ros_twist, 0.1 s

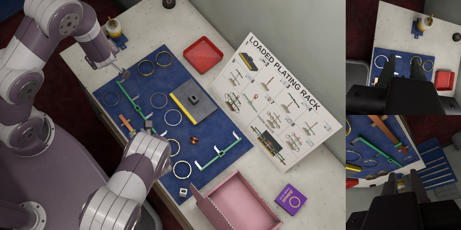R 310 82 151, 11 68 -72, -95 29 13, 29. L 370 332 280, 18 46 -87, 98 -3 18, 32. Base. Camera 165 -273 1387, 21 26 -94, 78 -62 1

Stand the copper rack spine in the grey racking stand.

right_twist: {linear: {x: 0.018, y: 0.191, z: -0.157}, angular: {x: 0.09, y: -0.29, z: 0.62}}
right_gripper: {position: 0.029}
left_twist: {linear: {x: 0.016, y: 0.106, z: -0.052}, angular: {x: 0.57, y: 0.36, z: 0.02}}
left_gripper: {position: 0.032}
cmd_vel: {linear: {x: 0.000, y: 0.000}, angular: {z: 0.00}}
